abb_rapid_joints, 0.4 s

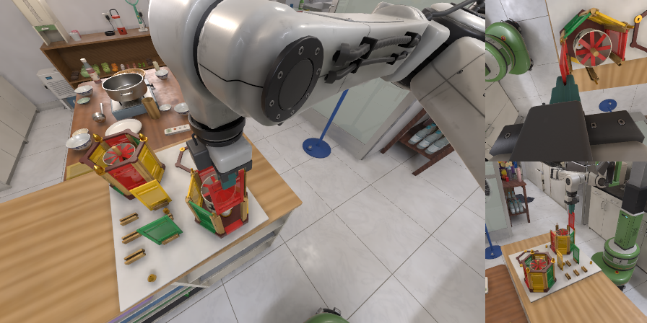R joints 45 93 -76 142 103 -96 7, 671 102 1140, 0 0 -100, 100 2 0, 4. Torso joints 493. Base. Camera 508 158 1408, 54 -31 -78, -49 -87 0
MoveAbsJ [44.9,92.7,-76.2,142.2,102.7,-96.4,7.2], vmax, fine, tool0;
g_MoveTo 3.8;
Set_torso [493.0];
Set_base [0.0,0.0,0.0];

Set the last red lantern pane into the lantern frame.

MoveAbsJ [44.9,91.9,-77.6,142.6,101.0,-96.1,7.2], vmax, fine, tool0;
g_MoveTo 0.0;
Set_base [-0.2,0.1,0.0];
